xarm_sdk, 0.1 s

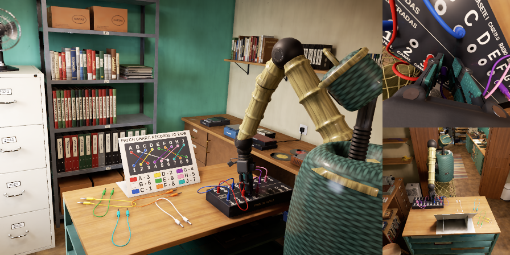R 571 -337 906, -17 -3 -98, 22 -98 -1, 24. Camera -149 907 1575, 64 -72 -26, -74 -67 5
arm.set_servo_cartesian([571.5, -337.3, 905.5, -179.4, 10.0, 12.6])
arm.set_gripper_position(178)

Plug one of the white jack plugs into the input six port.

arm.set_servo_cartesian([573.0, -337.4, 906.3, -179.4, 10.0, 12.7])
